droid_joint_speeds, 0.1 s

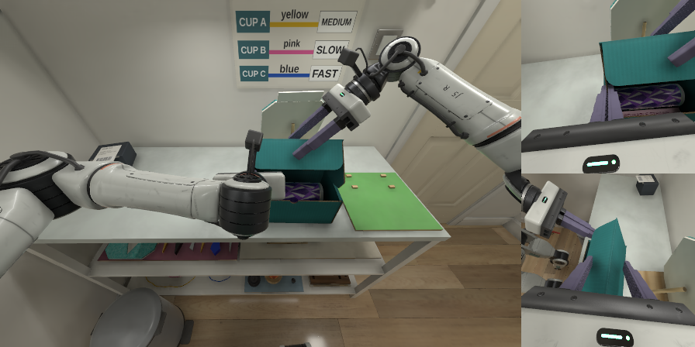R joints 82 43 -62 80 -66 85 -48, 536 -132 236, 1 67 -74, 100 -6 -4, 70. L joints 83 14 -89 121 -151 103 97, 497 -9 172, 82 -5 -58, -5 -100 1, 2. Torso joints 303. Base. Head -4 43. Camera 152 -6 498, 73 -6 -68, -8 -100 0

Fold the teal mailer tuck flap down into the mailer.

[-0.06, 0.01, 0.00, 0.00, 0.02, -0.02, -0.04, 0.59, 0.00, 0.00, 0.00, 0.00, 0.00, 0.00, 0.00, 0.96, 0.000, 0.000, 0.000, 0.00, 0.00, 0.00]
